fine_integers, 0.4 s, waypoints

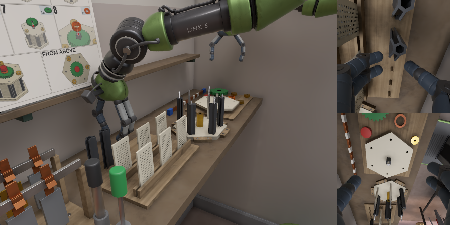R 514 -157 202, -6 20 -98, -96 -28 0, 100, tips 0 -59 145, 12 58 147, -12 57 146. L 563 423 93, 3 0 -100, 99 11 3, 32, tips 0 25 146, 12 -24 147, -12 -24 147. Base. Camera 134 777 351, 55 -75 -36, -81 -58 -3
51352,-15696,20235,-23975,18071,2609,9960,0,-5927,14524,1152,5753,14663,-1151,5734,14636,56294,42283,9272,20839,23243,343,3199,0,2496,14574,1151,-2426,14672,-1152,-2400,14680,0,0,0

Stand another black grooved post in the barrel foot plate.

51400,-15674,20226,-23971,18068,2615,9978,0,-5841,14506,1151,5818,14644,-1152,5809,14618,55926,45752,8613,20836,23243,337,3242,0,2502,14570,1152,-2420,14693,-1152,-2410,14674,6,-10,-1
